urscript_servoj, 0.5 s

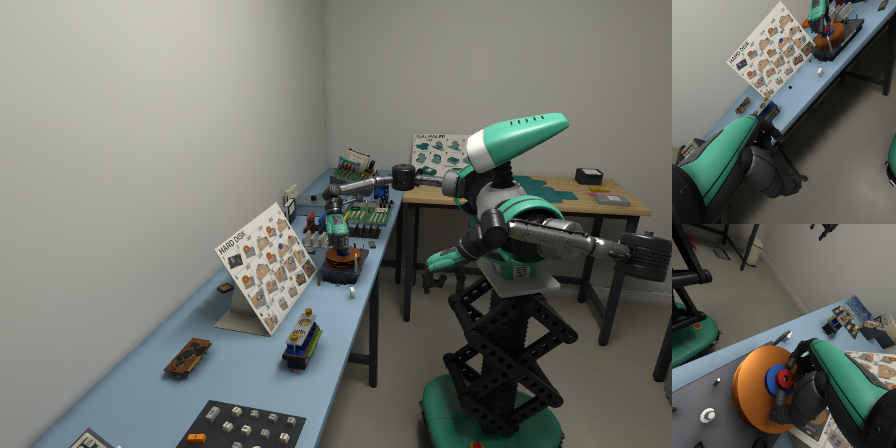R joints 99 37 -93 70 127 -76 -73, 558 -121 92, 0 0 -100, -18 98 0, 21, tips 17 22 107, 17 72 107, 6 43 74, -10 40 66, -21 39 60. L joints 81 121 -55 125 123 -67 -23, 331 399 221, -1 0 -100, -86 50 1, 38, tips 15 -10 125, 15 -83 126, 6 -43 74, -10 -40 66, -22 -39 59. Torso joints 233. Base. Camera 591 1297 762, -1 -93 -37, -100 2 -2
servoj([1.7312, 0.6475, -1.6215, 1.2205, 2.2152, -1.3197, -1.2725]) # right
rq_move(200) # right
set_thumb([0.017, 0.022, 0.107]) # right
set_index([0.017, 0.072, 0.107]) # right
set_middle([0.006, 0.043, 0.074]) # right
set_ring([-0.010, 0.040, 0.066]) # right
set_little([-0.021, 0.039, 0.060]) # right
servoj([1.4107, 2.1153, -0.9629, 2.1850, 2.1448, -1.1724, -0.4058]) # left
rq_move(153) # left
set_thumb([0.015, -0.010, 0.125]) # left
set_index([0.015, -0.083, 0.126]) # left
set_middle([0.006, -0.043, 0.074]) # left
set_ring([-0.010, -0.040, 0.066]) # left
set_little([-0.022, -0.039, 0.059]) # left
set_torso([0.233])
set_base([0.000, 0.000, 0.0000])

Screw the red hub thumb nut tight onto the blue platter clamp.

servoj([1.7129, 0.3092, -1.6083, 0.7285, 2.1948, -1.8319, -1.9596]) # right
set_index([0.016, 0.072, 0.107]) # right
set_middle([0.007, 0.043, 0.074]) # right
set_ring([-0.010, 0.040, 0.065]) # right
set_little([-0.021, 0.039, 0.059]) # right
servoj([1.4100, 2.1151, -0.9616, 2.1881, 2.1439, -1.1717, -0.4026]) # left
set_index([0.015, -0.084, 0.126]) # left
set_middle([0.006, -0.044, 0.074]) # left
set_little([-0.021, -0.039, 0.060]) # left
set_base([0.000, 0.000, -0.0001])
